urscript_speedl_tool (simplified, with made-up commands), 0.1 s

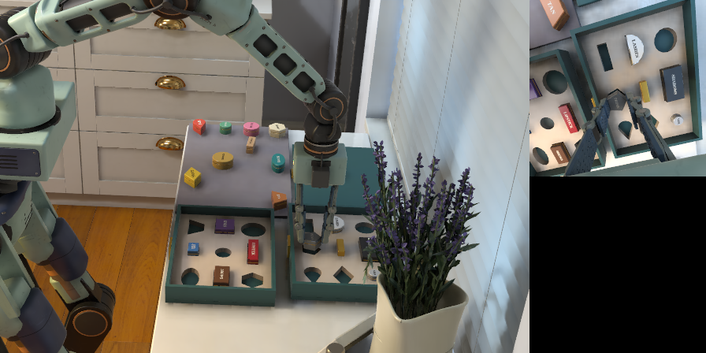R 146 948 1411, 1 100 0, 100 -1 0, 33. Base. Camera 1015, 3 51 86, 100 -5 0

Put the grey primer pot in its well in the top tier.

speedl(in_tool([0.000, 0.000, 0.022, 0.00, 0.00, 0.00]), a=5)
rq_move(201)
set_base([0.000, 0.000, 0.00])
